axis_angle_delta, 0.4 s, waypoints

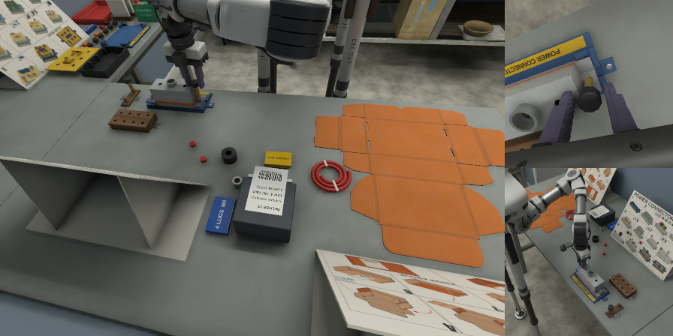R 388 -328 87, 0 0 -100, 15 99 0, 35. Base. Camera 996 -6 524, -57 -16 -81, -18 98 -7

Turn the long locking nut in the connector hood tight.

position: 0.0 0.0 0.0; rotation: 0.00 -0.01 1.00 22.4; gripper: 0.0
base: 0.0 0.0 0.0
